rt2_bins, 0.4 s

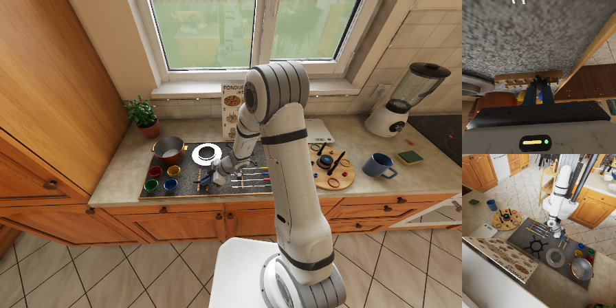R 394 340 28, -12 70 -70, -98 -18 -1, 11. Base. Camera 2 161 687, 66 9 -75, 13 -99 0

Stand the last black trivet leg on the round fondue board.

0 131 119 155 120 127 127 255 128 128 128
